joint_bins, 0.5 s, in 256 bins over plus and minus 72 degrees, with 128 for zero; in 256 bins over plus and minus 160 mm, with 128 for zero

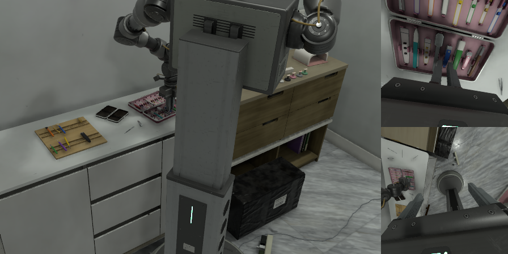R joints 140 -10 -132 102 -31 39 -156, 457 14 1273, 0 0 -100, 0 -100 0, 110. L joints 41 47 -79 83 -57 -27 3, 408 377 799, 0 0 -100, 93 -37 0, 13. Torso joints 925. Base. Camera -1187 -377 1828, 78 31 -54, 41 -91 6

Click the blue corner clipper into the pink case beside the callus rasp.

128 128 128 128 128 128 128 255 129 129 128 125 129 130 125 30 128 128 128 128
